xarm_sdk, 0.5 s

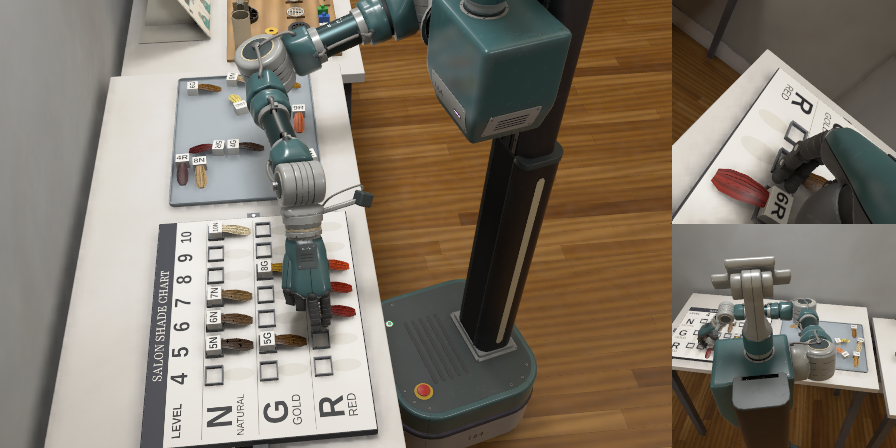R 436 237 38, -2 1 -100, 26 97 1, 36, tips 15 21 125, 24 73 126, 7 71 125, -10 40 59, -22 42 54. Base. Camera 669 978 1070, -23 -65 -73, -94 34 0
arm.set_servo_cartesian([435.7, 237.3, 37.8, 179.7, -1.0, 165.1])
arm.set_gripper_position(319)
arm.move_thumb(14.6, 21.0, 124.6)
arm.move_index(23.6, 72.7, 126.0)
arm.move_middle(6.6, 71.5, 125.2)
arm.move_ring(-9.8, 39.9, 59.1)
arm.move_little(-22.0, 41.5, 53.5)
base.move(0.0, 0.0, 0.0)

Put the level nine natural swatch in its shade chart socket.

arm.set_servo_cartesian([435.6, 219.3, 69.4, 179.7, -1.0, 165.1])
arm.set_gripper_position(306)
arm.move_thumb(14.6, 22.0, 124.7)
arm.move_index(23.6, 71.7, 125.0)
arm.move_ring(-9.8, 39.9, 64.4)
arm.move_little(-21.3, 39.2, 59.6)
base.move(-0.2, -0.1, 0.0)
